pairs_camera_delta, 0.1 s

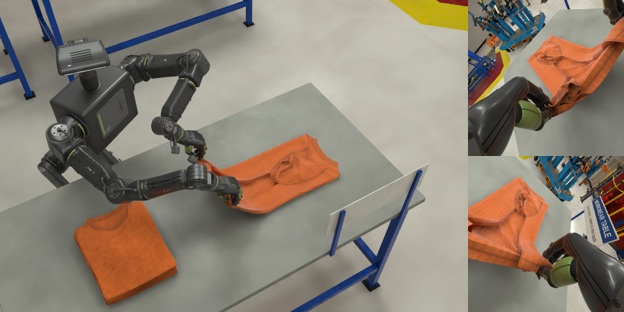R -20 152 1874, 6 68 73, 91 -34 25, 3, tips 15 41 122, 22 59 125, 3 59 124, -13 54 122, -28 56 110. L -145 4 2004, 1 64 77, -95 24 -19, 0, tips 16 -44 122, 21 -57 125, 4 -55 124, -12 -53 121, -27 -54 109. Base. Camera 1721, -1 -64 -77

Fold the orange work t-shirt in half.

R: position x=-2 y=+1 z=-1 rotation rx=+0.0 ry=+0.1 rz=+0.0 grip=-3 thumb thumb_x=+2 thumb_y=+15 thumb_z=-6 index index_x=-1 index_y=-11 index_z=-4 middle middle_x=+1 middle_y=-4 middle_z=-2 ring ring_x=+0 ring_y=+0 ring_z=+0 little little_x=+0 little_y=+0 little_z=+0 | L: position x=-2 y=+1 z=-1 rotation rx=+0.1 ry=+0.1 rz=+0.0 thumb thumb_x=+2 thumb_y=-14 thumb_z=-6 index index_x=-1 index_y=+11 index_z=-4 middle middle_x=+0 middle_y=+3 middle_z=-1 ring ring_x=+0 ring_y=+0 ring_z=+0 little little_x=+0 little_y=+0 little_z=+0 | base forward=+3 left=+5 turn_left=+0.0
